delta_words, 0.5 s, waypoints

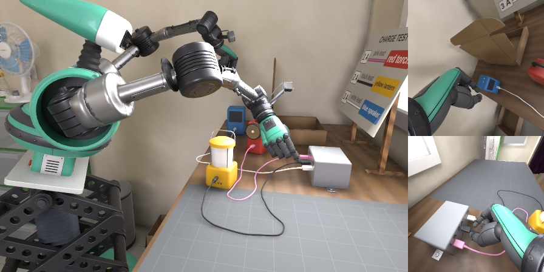R 263 291 744, 58 81 -10, -20 2 -98, 5, tips 15 33 125, 15 61 125, 7 44 75, -10 40 66, -21 39 60. L 83 100 1075, -9 98 18, -77 4 -64, 0, tips 15 -38 124, 17 -57 125, 6 -43 74, -10 -40 66, -22 -39 59. Base. Camera 351, 0 29 96, 100 1 0

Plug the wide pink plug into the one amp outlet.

R right 2 down 13 near 1 open 1t500499500i501501500m500500500r500500501l501500500 L open 1t500500500i500500500m500500499r500500500l500500500 B500500500
